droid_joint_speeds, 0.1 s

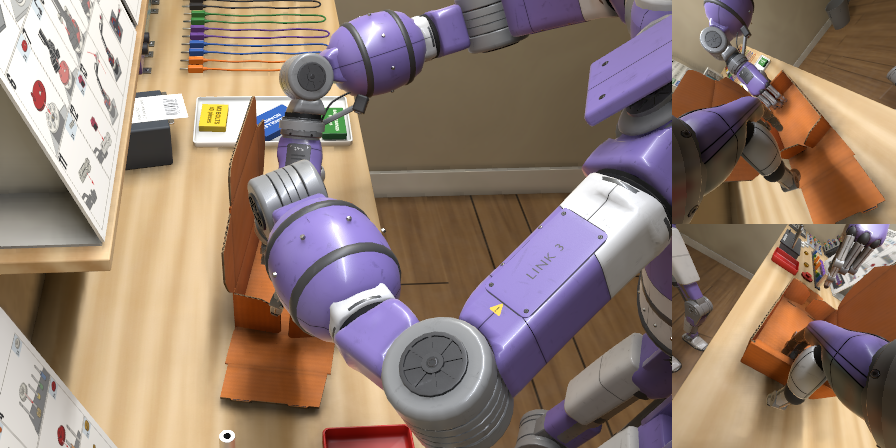R joints 70 33 -68 74 90 -67 -69, 474 -100 20, -1 -8 -100, -13 99 -7, 66, tips 15 6 125, 21 87 125, 4 87 125, -12 87 121. L joints 64 51 -58 110 73 -61 -37, 440 130 109, 17 11 -98, -14 99 8, 47, tips 15 -6 121, 15 -92 125, 6 -44 75, -10 -40 66. Torso joints 482. Base. Camera 176 978 909, 18 -76 -62, -97 -26 4

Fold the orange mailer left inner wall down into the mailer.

[0.02, 0.01, 0.00, 0.03, -0.01, -0.01, 0.02, 0.28, 0.000, 0.000, 0.000, 0.000, 0.000, 0.000, 0.000, 0.000, 0.000, 0.000, 0.000, 0.000, 0.10, 0.37, -0.13, 0.00, 0.51, 0.30, -0.32, 0.66, 0.011, -0.021, -0.016, 0.002, 0.056, -0.077, 0.000, 0.000, 0.000, 0.000, 0.000, 0.000, -0.005, 0.000, 0.000, 0.00]
